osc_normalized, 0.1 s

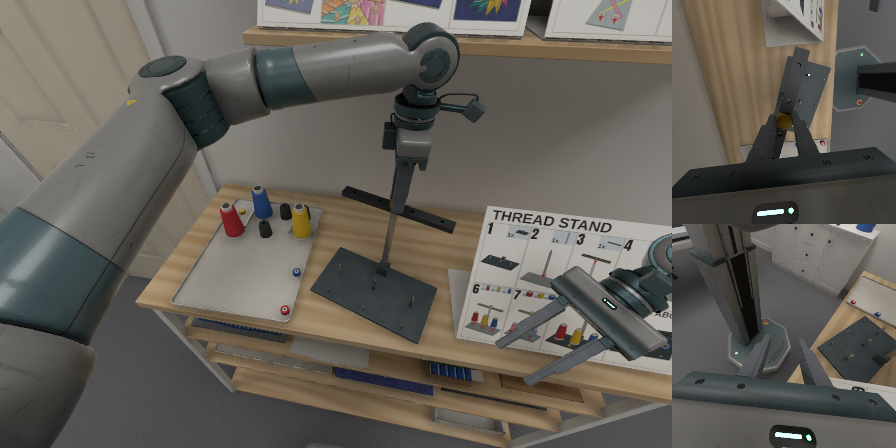R 332 -270 146, -35 69 -64, 89 45 0, 49. L 582 -72 255, 0 0 -100, -100 1 0, 29. Base. Head 6 45. Camera 136 6 627, 70 7 -71, 10 -99 0

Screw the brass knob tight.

[0.000, 0.000, 0.000, 0.000, 0.000, 0.000, 0.24, -0.002, 0.000, 0.000, 0.000, 0.001, -0.304, 0.70, 0.000, 0.000, 0.000, 0.000, 0.000]
